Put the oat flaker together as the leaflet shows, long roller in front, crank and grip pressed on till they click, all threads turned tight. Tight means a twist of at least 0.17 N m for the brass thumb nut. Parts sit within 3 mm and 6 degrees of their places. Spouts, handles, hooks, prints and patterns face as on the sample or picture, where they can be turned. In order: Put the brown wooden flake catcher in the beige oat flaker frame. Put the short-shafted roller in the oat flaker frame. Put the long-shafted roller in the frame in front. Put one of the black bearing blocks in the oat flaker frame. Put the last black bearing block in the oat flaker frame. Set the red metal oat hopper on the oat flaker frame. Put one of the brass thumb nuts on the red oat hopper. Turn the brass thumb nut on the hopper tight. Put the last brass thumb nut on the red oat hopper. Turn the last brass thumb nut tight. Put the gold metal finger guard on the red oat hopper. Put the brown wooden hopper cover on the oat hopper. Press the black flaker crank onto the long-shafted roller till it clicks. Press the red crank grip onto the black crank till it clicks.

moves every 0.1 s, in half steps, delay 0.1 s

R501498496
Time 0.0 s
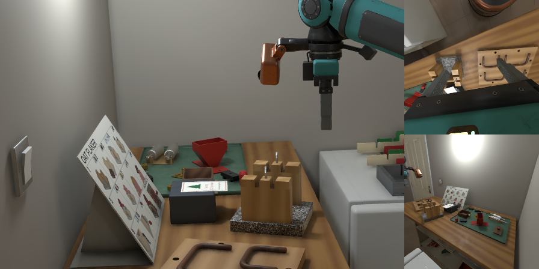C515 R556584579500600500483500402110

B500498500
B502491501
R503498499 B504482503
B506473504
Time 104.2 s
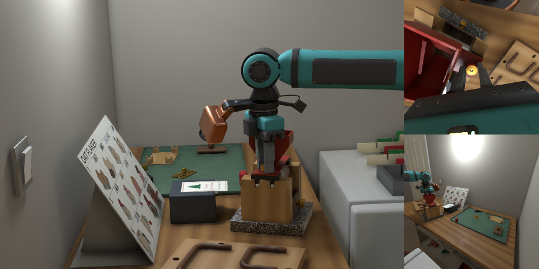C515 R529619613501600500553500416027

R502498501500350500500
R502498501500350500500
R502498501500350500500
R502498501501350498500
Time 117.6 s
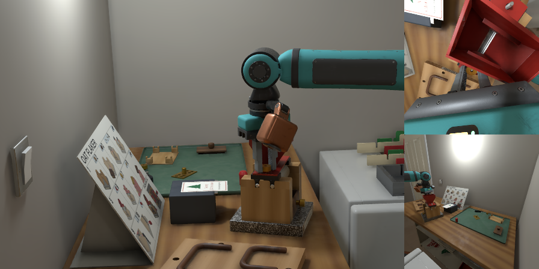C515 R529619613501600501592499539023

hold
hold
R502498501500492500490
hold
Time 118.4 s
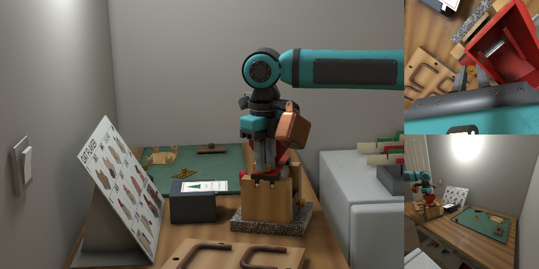C515 R529619613500600501577500564022

hold
R503498499
hold
hold
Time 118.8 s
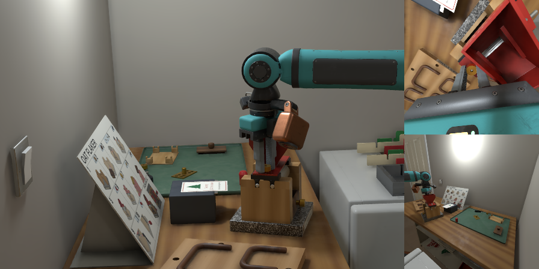C515 R528619613500600500580500560022

hold
hold
R503498499500502500510
R503498499500502500508
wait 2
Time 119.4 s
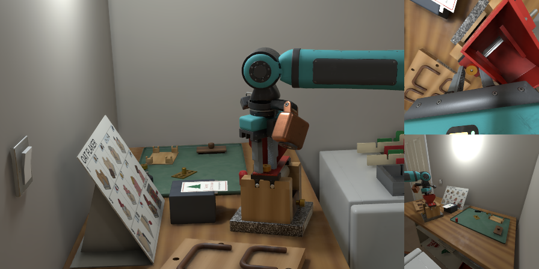C515 R529619613500600500580500559030

hold
hold
R502466501
R502434501
R503406499499504502500
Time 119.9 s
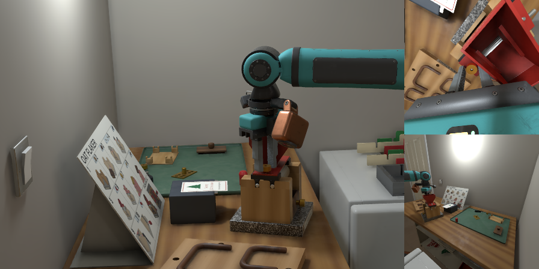C515 R529615613500600500581500559030

R503394499501508503500
R501382503500520506500
R497376512499530508500
R485390537497540512500
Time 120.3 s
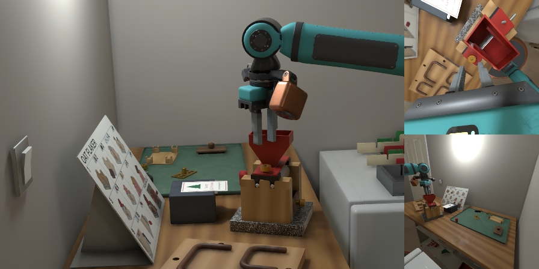C515 R528597613498600500585502552030

R471414568497546514500
R454446600495548513500
R444470620495548513500
R437486630495546513500
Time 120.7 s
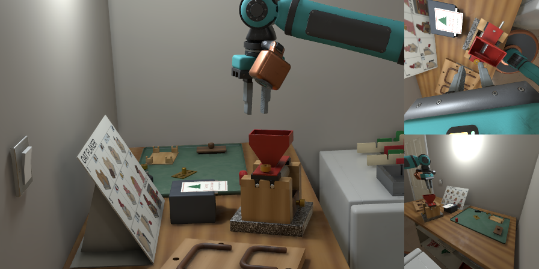C515 R522586626491600499595509529030

R436492634495546513500
R437496636495546513500
R437498636495546513500
R434498637495546513500
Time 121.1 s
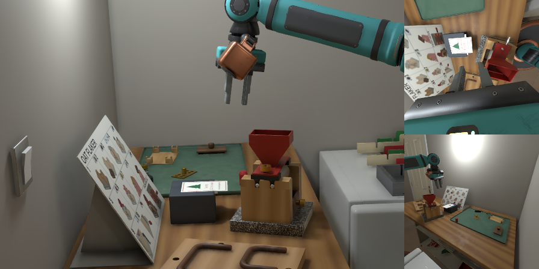C515 R512585648484599499599516504030

R435496636492544514500
R435496636490546513500
R436498634490546513503
R436502634488546513500
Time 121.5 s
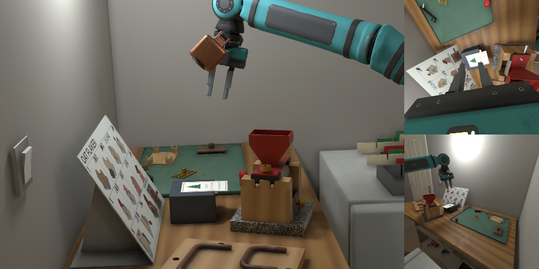C515 R501585669477597498595522478033

R435508631488546513500
R435522625486546514500
R436536617486546514500
R436554606484546513500
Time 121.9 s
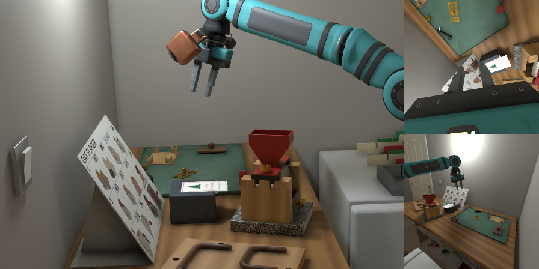C515 R491588690470595498584526453033

R437568598482546512500
R438582591480546513500
R439588588480546513500
R441594584478546513500
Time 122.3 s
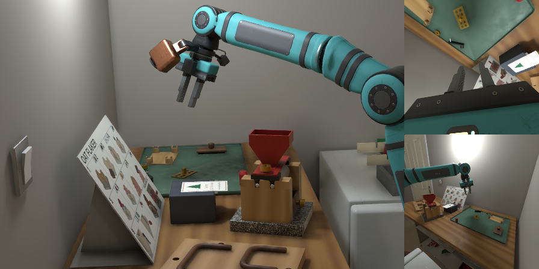C515 R480600706463593496568524430033

R441596584478544513500
R439596583478544513500
R439596583480544513500
R439596583480544513500
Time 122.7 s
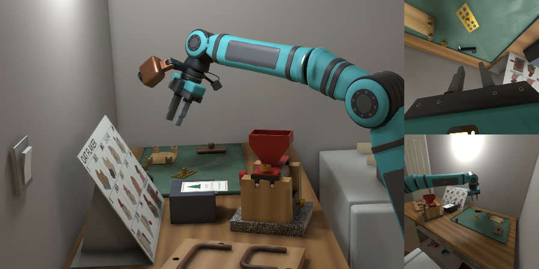C515 R471616720455589494547518413033

R441596582480544513500
R441596584478544513500
R441596584478546513500
R440596586478546513500
